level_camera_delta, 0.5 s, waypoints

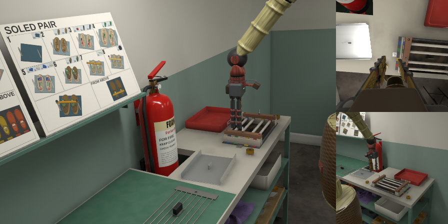R 255 519 1323, -2 100 0, 42 1 91, 38. Base. Camera 645, -3 32 95, 100 9 0

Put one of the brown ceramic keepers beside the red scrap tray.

R530517550500514499500 B500500500
